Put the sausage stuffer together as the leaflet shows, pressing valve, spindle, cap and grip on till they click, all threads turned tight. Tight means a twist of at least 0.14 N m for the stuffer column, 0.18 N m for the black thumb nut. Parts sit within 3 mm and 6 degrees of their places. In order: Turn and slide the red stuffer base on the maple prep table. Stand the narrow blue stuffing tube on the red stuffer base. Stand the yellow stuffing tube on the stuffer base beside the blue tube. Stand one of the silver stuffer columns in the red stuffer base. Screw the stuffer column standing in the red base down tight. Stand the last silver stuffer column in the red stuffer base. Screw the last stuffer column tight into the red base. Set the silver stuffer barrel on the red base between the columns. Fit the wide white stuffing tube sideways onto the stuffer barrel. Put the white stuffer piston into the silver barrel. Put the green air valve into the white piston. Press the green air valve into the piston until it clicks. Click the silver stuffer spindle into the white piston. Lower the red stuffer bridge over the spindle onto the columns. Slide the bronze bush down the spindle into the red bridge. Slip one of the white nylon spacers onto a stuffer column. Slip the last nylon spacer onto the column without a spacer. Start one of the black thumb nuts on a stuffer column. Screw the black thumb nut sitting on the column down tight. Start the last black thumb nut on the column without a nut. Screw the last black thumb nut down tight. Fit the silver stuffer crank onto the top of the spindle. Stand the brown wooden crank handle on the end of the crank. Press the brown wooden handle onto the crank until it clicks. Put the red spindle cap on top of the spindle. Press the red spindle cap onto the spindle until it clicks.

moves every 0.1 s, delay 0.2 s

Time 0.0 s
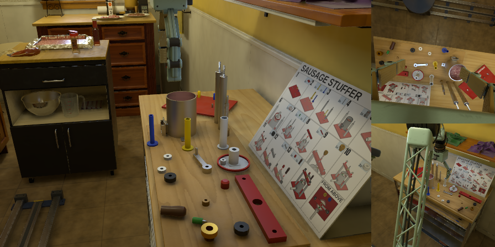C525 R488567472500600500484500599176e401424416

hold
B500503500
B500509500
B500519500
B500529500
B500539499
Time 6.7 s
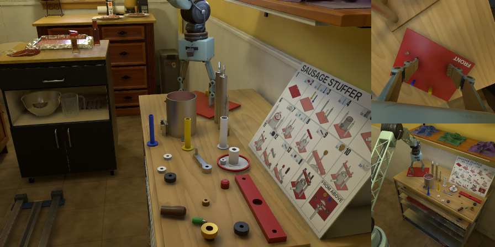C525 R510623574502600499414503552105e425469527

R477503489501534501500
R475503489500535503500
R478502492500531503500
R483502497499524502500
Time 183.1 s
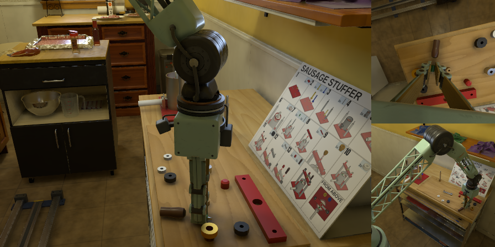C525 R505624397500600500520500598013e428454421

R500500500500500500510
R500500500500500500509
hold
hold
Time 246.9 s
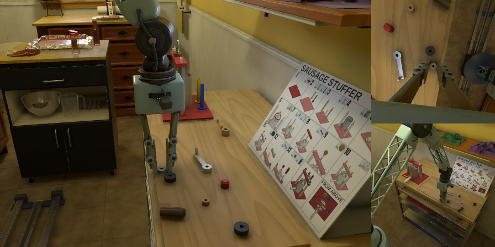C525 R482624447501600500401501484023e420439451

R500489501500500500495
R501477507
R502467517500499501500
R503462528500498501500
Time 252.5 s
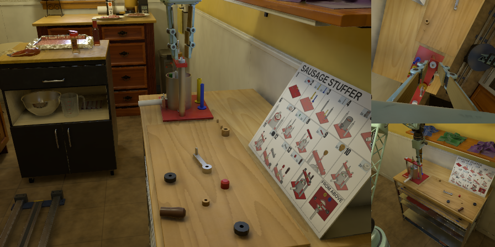C525 R495565541500600499409500458036e398428499

R498507452500493501500
R498516448500492501500
R497518448500491500500
R497520449499490500500
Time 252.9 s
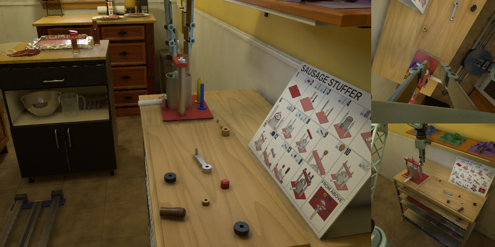C525 R494566523500600500414500449053e396424489

R497522449499489500500
R498523450498488500500
R497523449498488500500
R498522450498488500500
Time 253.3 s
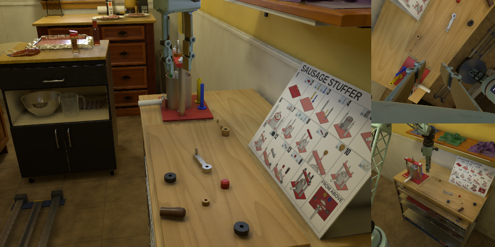C525 R493575501500600501423501436053e398423479

R498522449499488500500
R497522450499488500500
R497523450499488500500
R498523450498489500500
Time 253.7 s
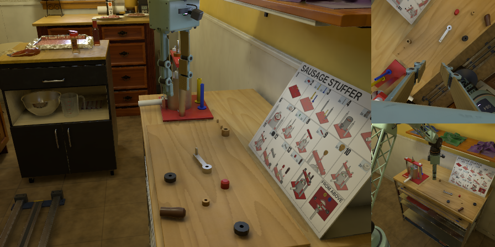C525 R492583482500600501434501425053e401424468

R498523450498489500500
R498523451498489500500
R497525451498490500500
R498528452499491500500
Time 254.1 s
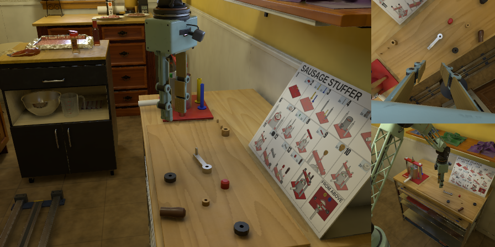C525 R490593461500600501448501414053e406427457

R498530456499492500500
R498533461498493499500
R498532471498495499500
R499525484498497500500
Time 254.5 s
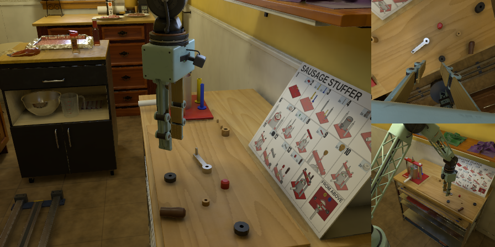C525 R489607439500600502461501408053e413433446

R500517494
R500510500
R500505501499500499500
hold
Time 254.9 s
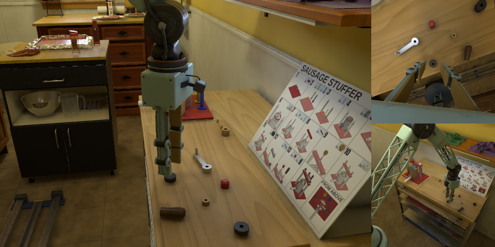C525 R488615435499600501464500407053e417438444

hold
hold
hold
R500504500
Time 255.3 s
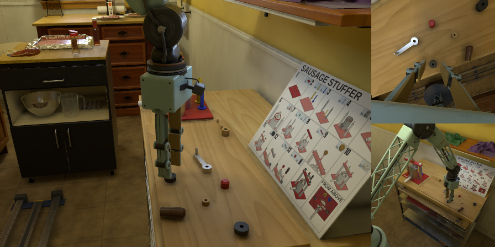C525 R488616435500600500464500407053e417438444

R500509500
R500514500
R500515500
R499514500
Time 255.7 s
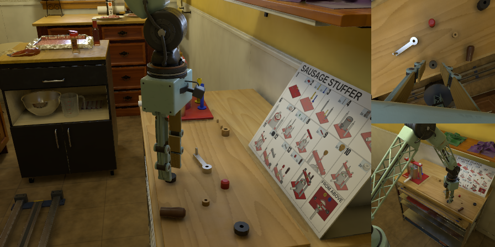C525 R488620435500600500464500407053e419439444

R499510500
R500504500
hold
hold
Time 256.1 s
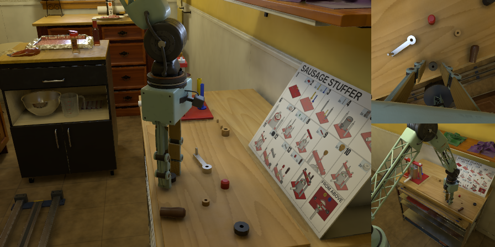C525 R488624435500600500464500407053e422442443

R500500500499499500460
R500500500499499500460
R500500500500500500460
R500500499500500500460
R500500500500500500469
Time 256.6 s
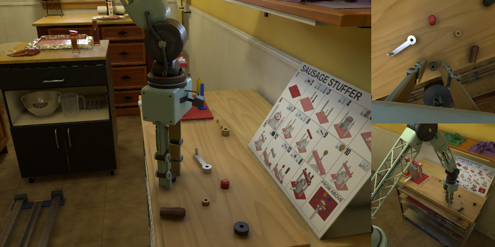C525 R488624435500600499465499407031e422442444

hold
R500495501
R500487501
R500475507500499500500
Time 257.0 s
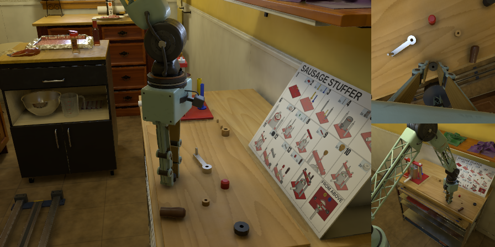C525 R488624435500600499464499407029e421441444

R500464516500497500500
R499458526500496501500
R499457533500495501500
R500460538501495501500
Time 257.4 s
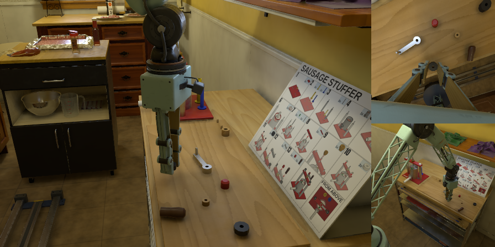C525 R488612440501600499467500406029e413433448

R500461541501494501500
R500462542501494501500
R500463543501493501500
R500464543501493501500
